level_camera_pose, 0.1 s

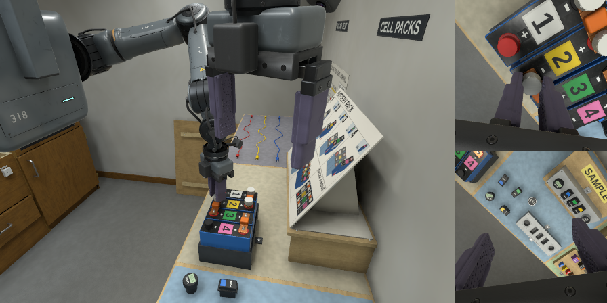R 33 110 248, 3 100 5, 73 2 -69, 94. L -37 432 579, 0 100 0, 59 0 -81, 22. Base. Camera 563, -1 45 89, 100 2 0
R508527312503600505573502431094 L491608395500600500559500419022 B500500500

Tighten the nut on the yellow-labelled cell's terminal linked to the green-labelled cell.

L491608395500600500512500401016
